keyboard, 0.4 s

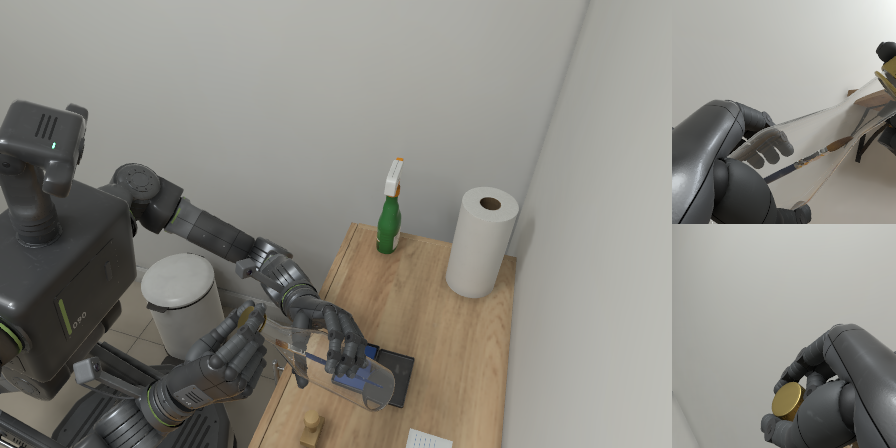R -104 501 390, 56 -27 78, 57 -56 -60, 11, tips 16 27 124, 17 60 124, 6 48 64, -10 42 56, -22 42 51. L -23 595 363, -1 13 -99, -71 69 10, 45, tips 15 -16 124, 22 -76 125, 5 -76 124, -13 -80 121, -26 -92 108. Camera 1666, 0 67 74, 100 0 0

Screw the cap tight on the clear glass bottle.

R> a16 r1 s16 z30 thumb -1 -14 1 index -2 27 1 middle 0 -3 8 ring 0 -1 5 little 1 -4 6 L> x15 thumb 2 0 0 middle 0 -1 0
